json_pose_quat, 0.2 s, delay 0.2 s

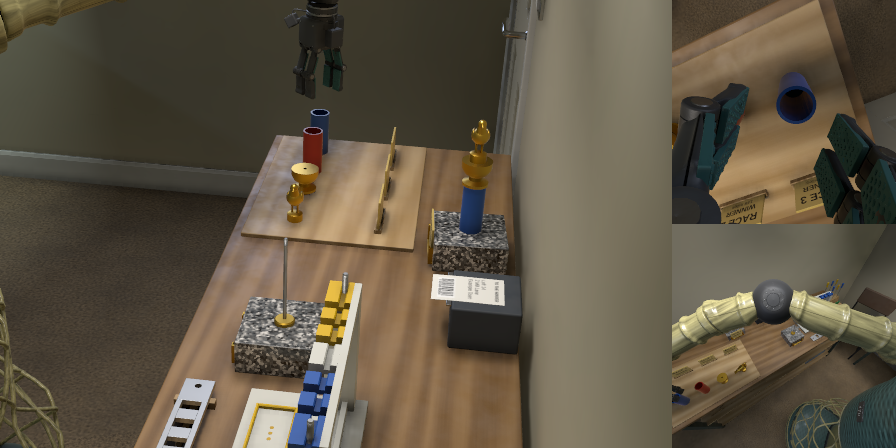R 851 283 158, -1 0 -100, 91 41 -1, 64. Camera 192 -1682 940, 30 83 -47, 95 -32 4
{"arm": {"position": [0.851, 0.283, 0.158], "rotation": [0.002, -0.543, -0.840, 0.003], "gripper": 0.064}}

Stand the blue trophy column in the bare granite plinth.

{"arm": {"position": [0.851, 0.286, 0.157]}}
